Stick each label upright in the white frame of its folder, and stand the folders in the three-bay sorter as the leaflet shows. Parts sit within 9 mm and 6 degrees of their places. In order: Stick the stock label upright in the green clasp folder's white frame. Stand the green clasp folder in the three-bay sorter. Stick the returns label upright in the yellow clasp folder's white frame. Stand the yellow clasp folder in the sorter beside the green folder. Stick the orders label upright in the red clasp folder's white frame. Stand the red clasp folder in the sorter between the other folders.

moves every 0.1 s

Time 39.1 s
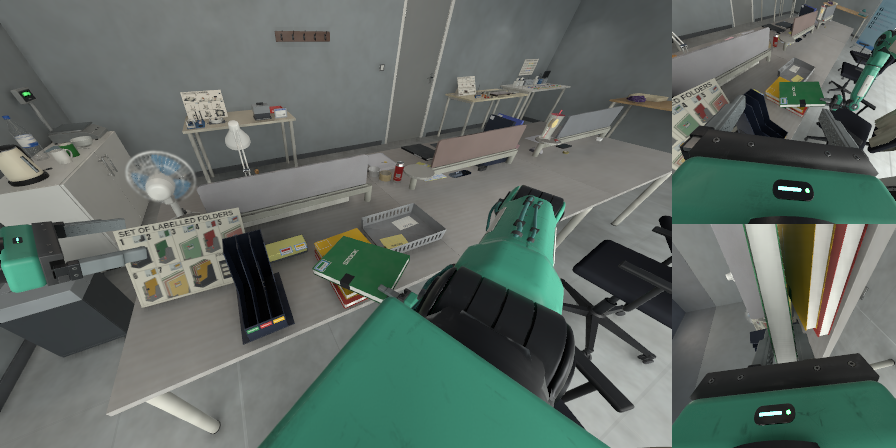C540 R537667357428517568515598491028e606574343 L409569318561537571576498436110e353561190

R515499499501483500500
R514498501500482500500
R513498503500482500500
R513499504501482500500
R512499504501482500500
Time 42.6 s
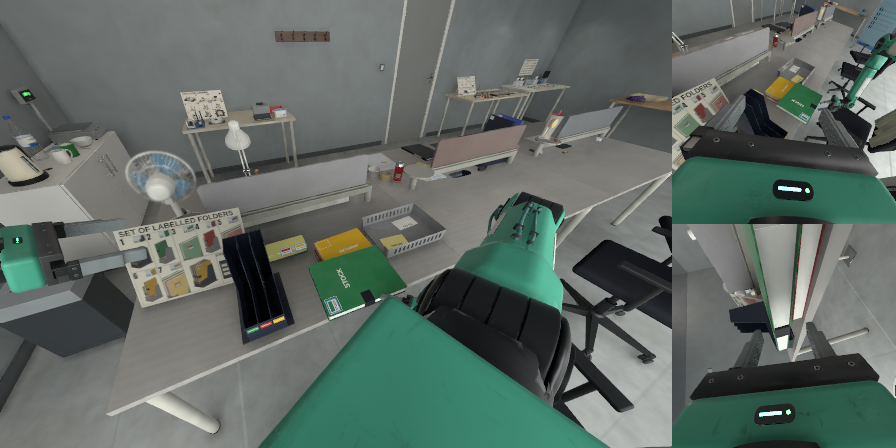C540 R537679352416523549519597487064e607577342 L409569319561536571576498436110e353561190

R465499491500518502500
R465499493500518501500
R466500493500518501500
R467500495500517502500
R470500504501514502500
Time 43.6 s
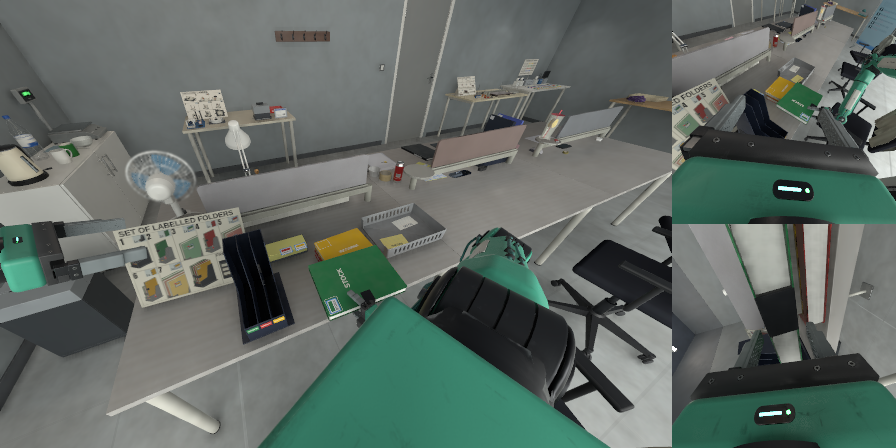C540 R511680357441518579506598483064e600601338 L409569318561537571576498436110e353561190

hold
hold
hold
R501499499501500500460
R500499499501500500460
R500499499500500500460
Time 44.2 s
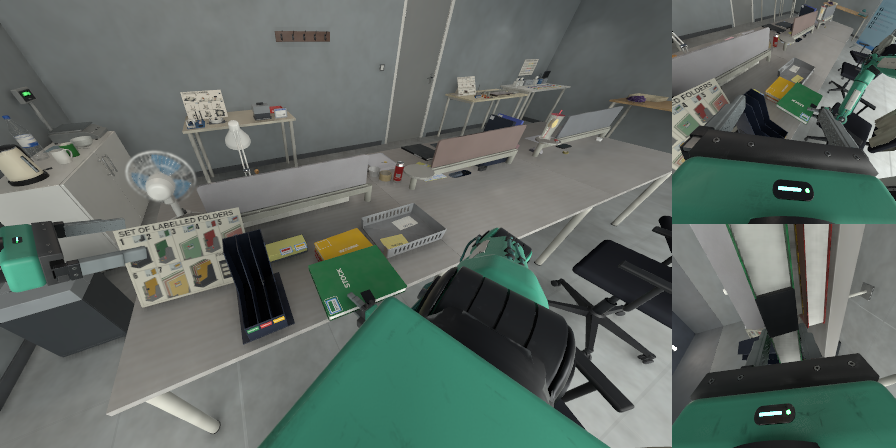C540 R511680357441517579507598484036e600601338 L409569319561536571576498436110e353561190

R500499499500500500460
hold
hold
R500499499
R500487501
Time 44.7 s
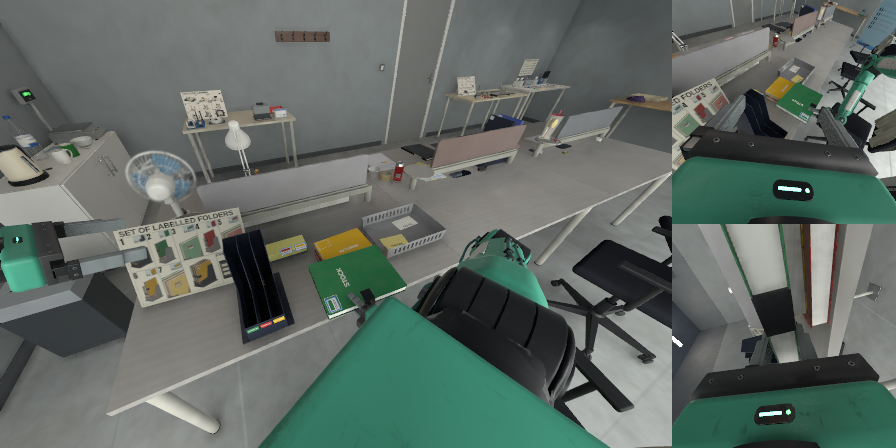C540 R511678358441513580505599487033e600602338 L409569319561536571576498436110e353561190

R498473503495500498500
R494462505491500498500
R488458504488500500500
R478455500493500507500
R472456494500501514500e493500505
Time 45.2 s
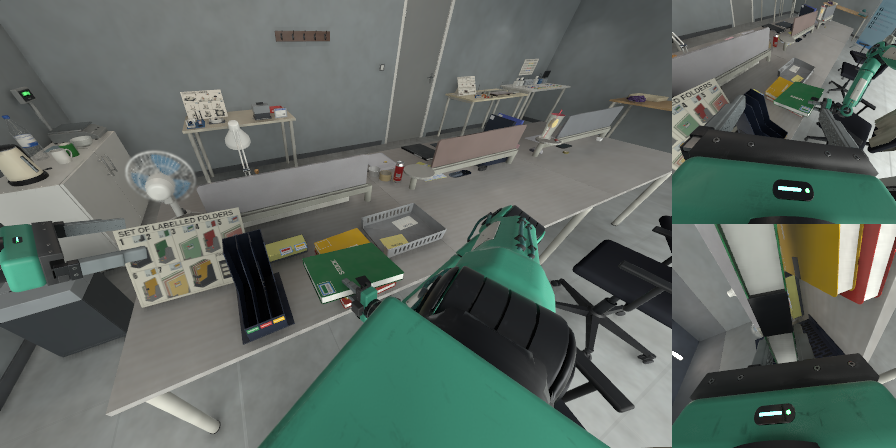C540 R504659359441520578499597475028e602588342 L409569318561537571576498436110e353561190

R469458490503502518500
R468461488504503519500
R469465484503503519500
R469466482502502519500
R470468479501501519500
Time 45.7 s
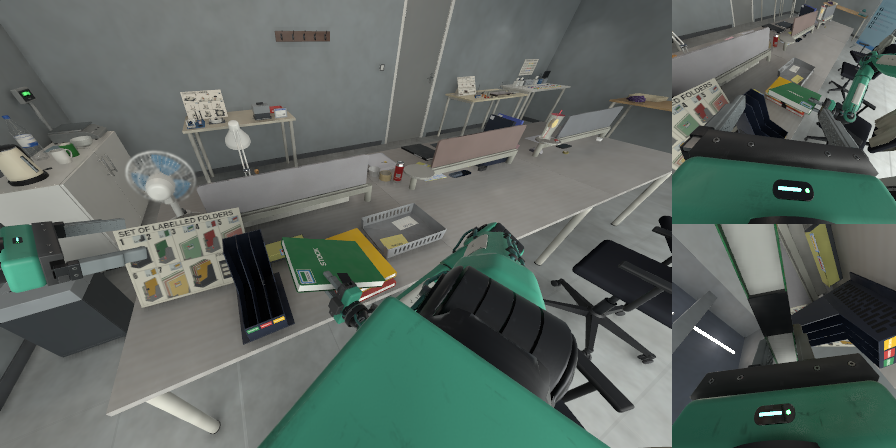C540 R488640352442498581465591478028e597600342 L409569318561537571576498436110e353561190

R471469476500501519500
R472471474499502518500
R472473473499501518500
R472475471498501519500e470542486
R473477470498500519500e467540485
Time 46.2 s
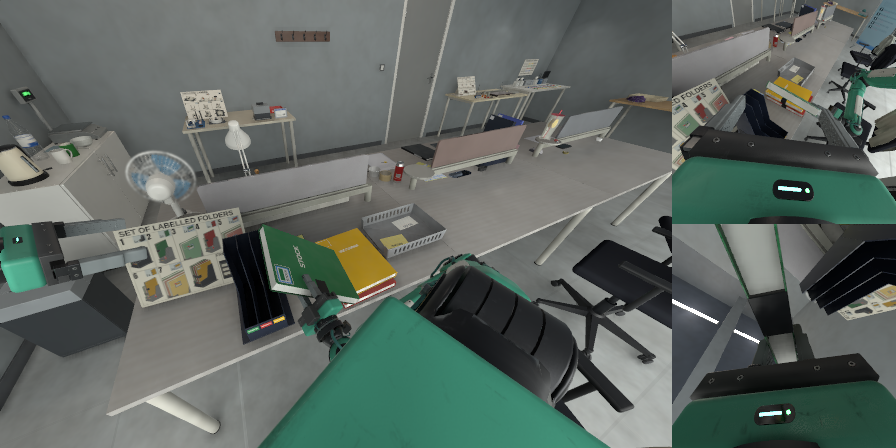C540 R473627338448483584436573475028e585621335 L409569318561537571576498436110e353561190

R474479469497500518500e465539482
R474480469496499517500e464537480
R474481470495499517500e462535478
R474482471495499518500e461532478
R475483473495499518500e460527478
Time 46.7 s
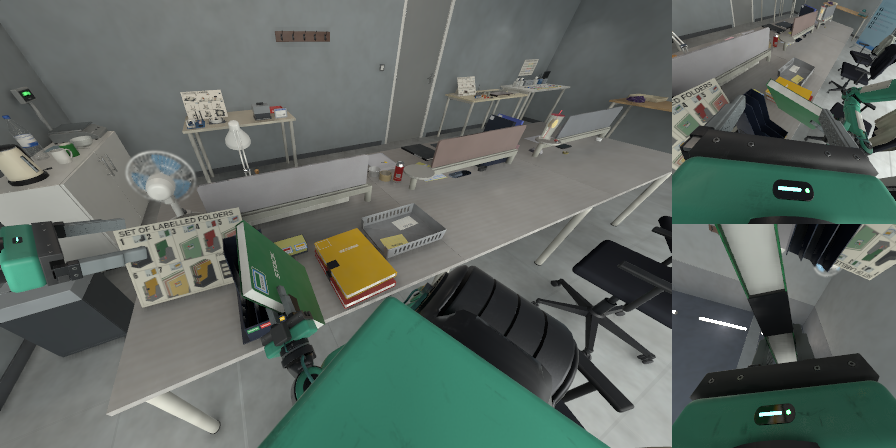C540 R459618323454476585417545468028e566640324 L409569318561536571576498436110e353561190

R475483475494498517500e460523479
R474482479494498517500e460520480
R474482483494498517500e459516481
R473481488494499517500e459512484
R474481491494499516500e460508487
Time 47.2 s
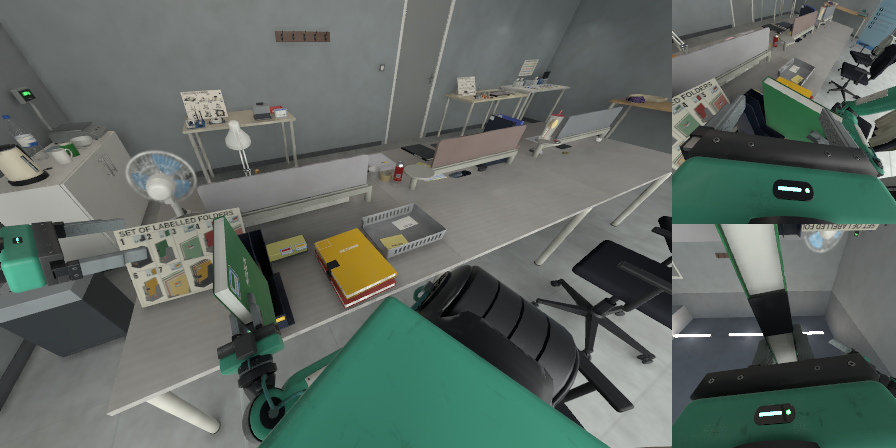C540 R445609314460474588408513462028e545651313 L409569318561536571576498436110e353561190

R478483495495499513500
R484486498497499510500
R493491500499499506500
hold
hold
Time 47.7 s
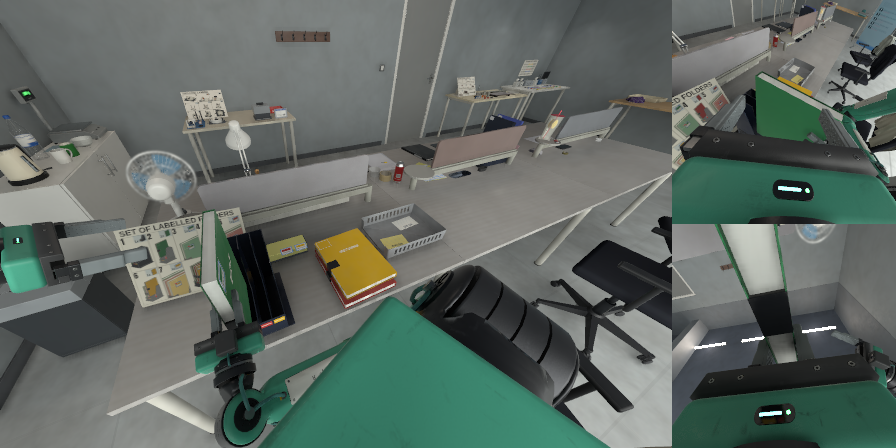C540 R439605314461475589408500460028e534652309 L409569318561536571576498436110e353561190

hold
R501498500502500501500
hold
R498498505502500501500
R494498516503500501500
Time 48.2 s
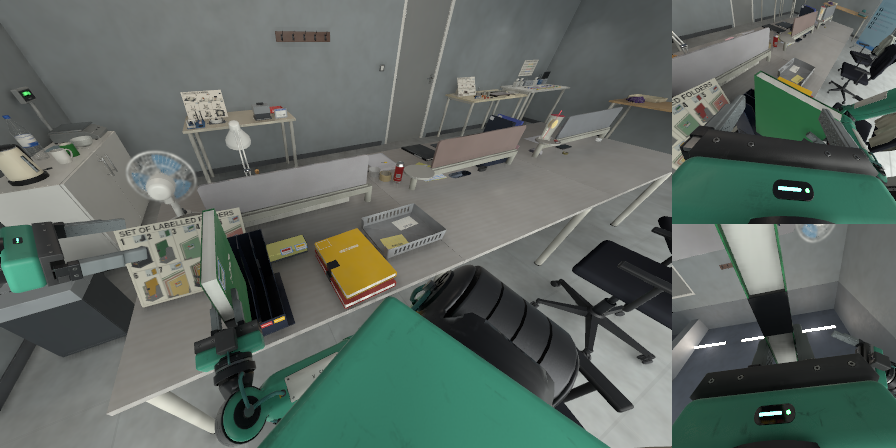C540 R438605315461474589408500460028e534652310 L409569318561536571576498436110e353561190

R489500527
R486504536504500502500e500489523
R485507537e500489524
R486506535503500501500e499489521
R489506529503500501500
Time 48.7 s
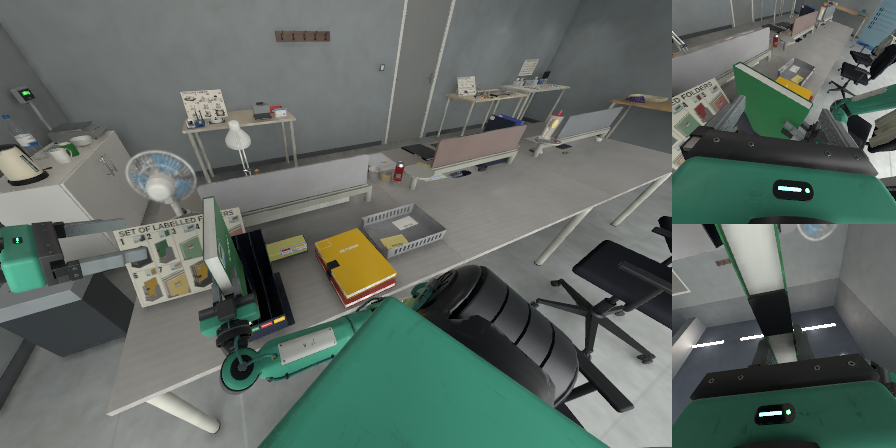C540 R430608333462471588408500460028e535647319 L409569318561536571576498436110e353561190

R492505522
R494509515
R496515510
R497522505
R498526501501500500500e502501498
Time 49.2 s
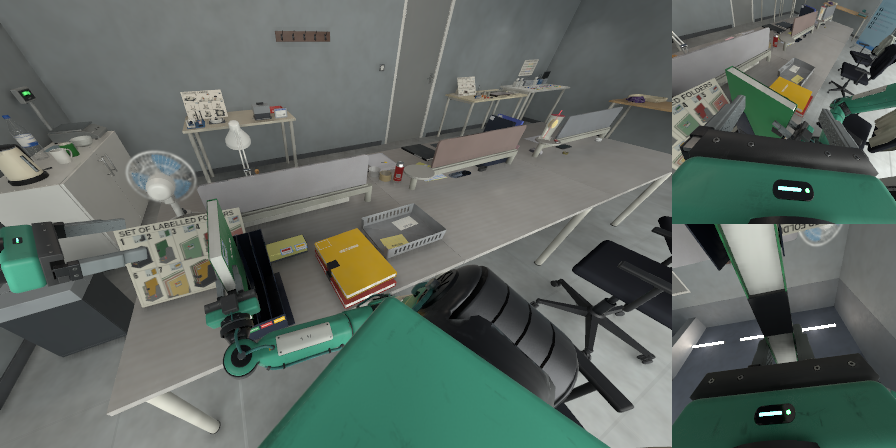C540 R427617340462470587408500460028e535646321 L409569318561536571576498436110e353561190

R499529500501500500500e502502497
R500532501500500500500e503503496
R500534501500500500500e503504495
R500533501499500499500e502503494
R500528501e501502495
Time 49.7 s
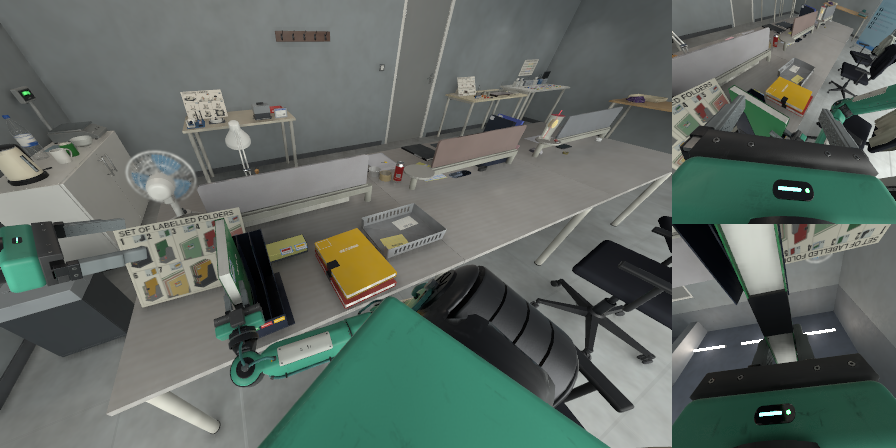C540 R426635341461473588408500460028e537648318 L409569318561536571576498436110e353561190

R501520500e500502496
R501514499e499502498
R501512499e499501498
R501508500e499500499
Re499500500
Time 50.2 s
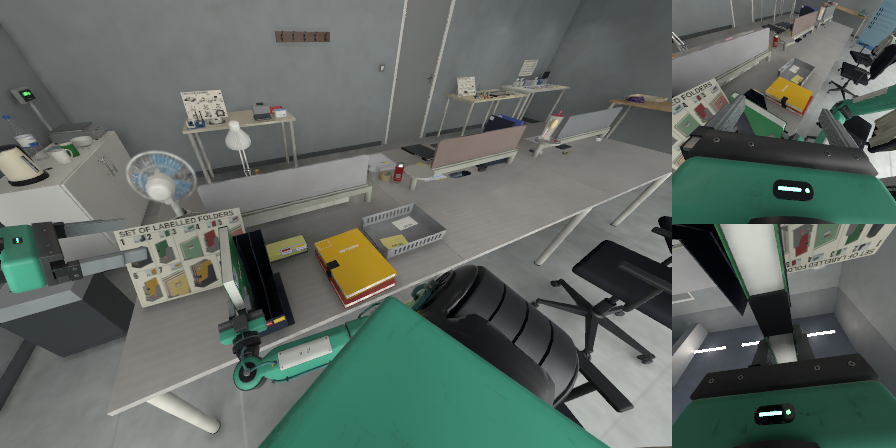C540 R426641341461473588408500460028e537649317 L409569318561536571576498436110e353561190

hold
R501504499501500500500
hold
R501499500
hold
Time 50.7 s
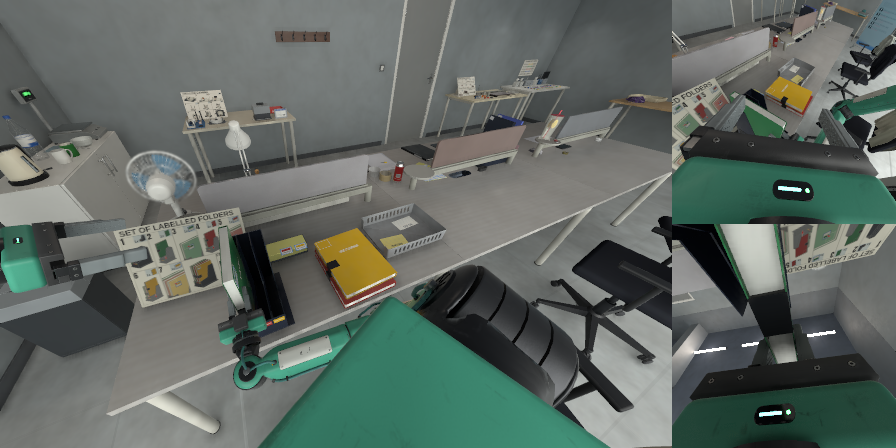C540 R426641342461474588408500460028e537649317 L409569318561536571576498436110e353561190

hold
hold
R501498499
hold
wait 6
R501499499500500500512
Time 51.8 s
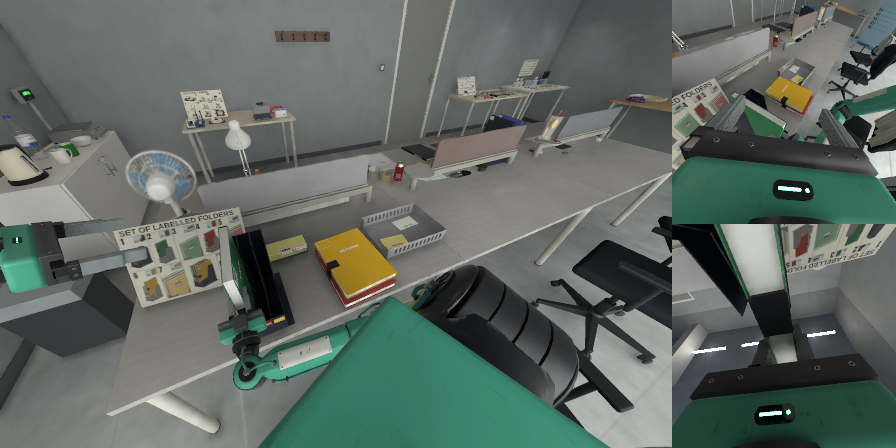C540 R426641341461474588408500460032e537649317 L409569318561536571576498436110e353561190

hold
hold
hold
R502500499
R507502488
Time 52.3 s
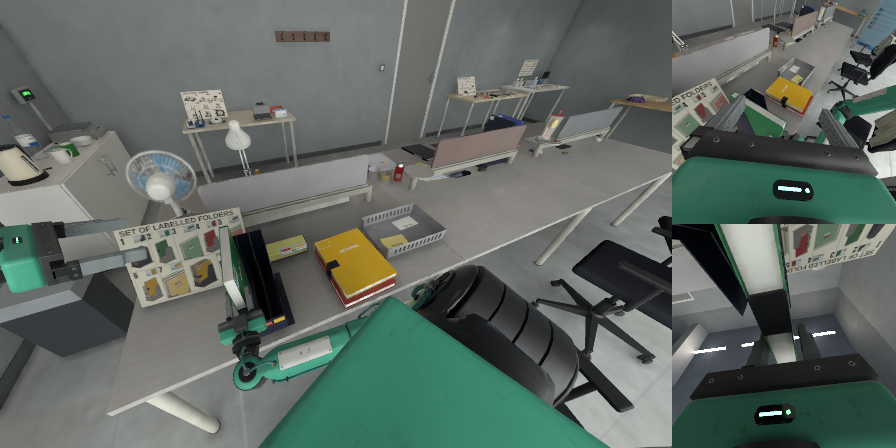C540 R427641341461474588408500460040e537649317 L409569318561536571576498436110e353561190

R513504473
R518503463501500500500
R520501462502500499500
R519501474501500493500e514502495
R518503488501500485500
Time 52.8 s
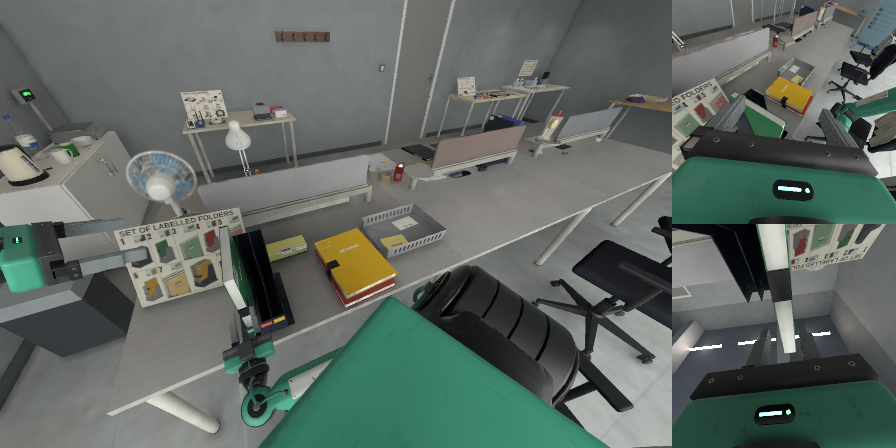C540 R435643325459476588409508460040e543652311 L409569318561536571576498436110e353561190

R517504501501499482500
R516505505501499481500
R515504509501500481500
R514504511500500481500
R514505514500499481500
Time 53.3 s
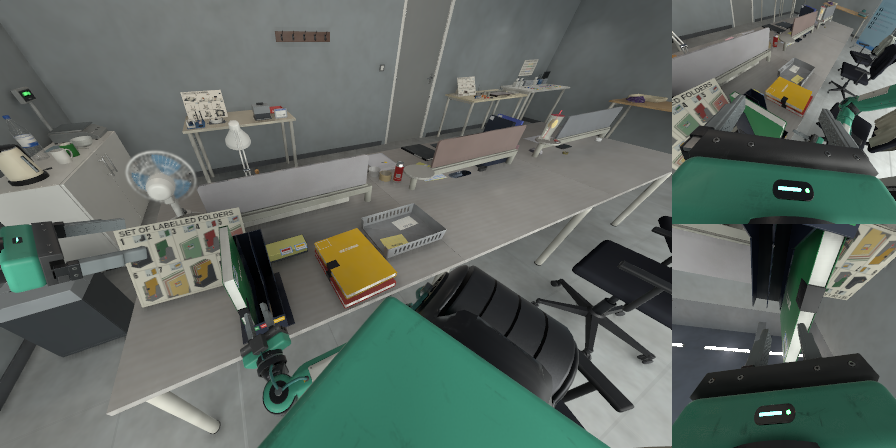C540 R443646329452491587418539459040e554648316 L409569318561536571576498436110e353561190

R514506516500499482500
R513507519501500482500e513487518
R512507522501500481500
R511508525500500481500
R511509528500499481500
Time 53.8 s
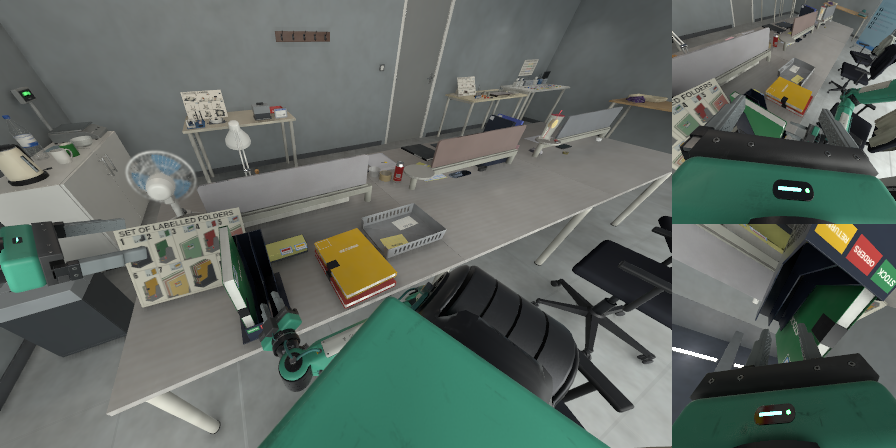C540 R449650341451507587436565458040e562641324 L409569318561536571576498436110e353561190

R511508531500499481500
R511509534500500481500e508480523
R510510537500500481500
R509511539501500481500
R509511541500499481500
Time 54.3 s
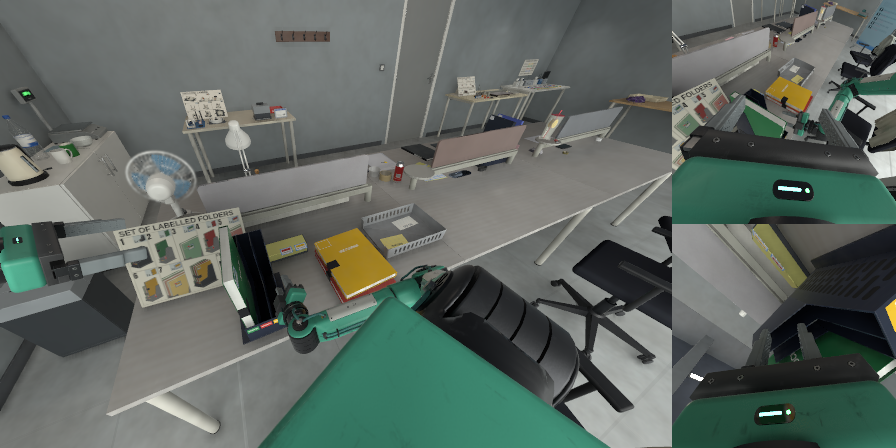C540 R454656360456523587463583459040e567631335 L409569318561536571576498436110e353561190

R509511544500499481500
R510512546500500481500e500479520
R509512547500500481500e498480519
R509512548500500481500e496482517
R509513549500499481500e495484515
